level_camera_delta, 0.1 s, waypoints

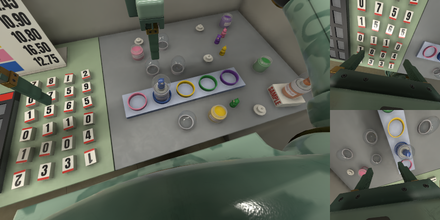R -32 231 297, 1 100 0, 14 0 -99, 70. L -315 229 108, 0 100 1, 96 0 29, 110. Base. Camera 1192, 0 92 40, 100 0 0

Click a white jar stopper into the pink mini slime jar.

R476503585501554501500 L500500500499501500500 B500501499
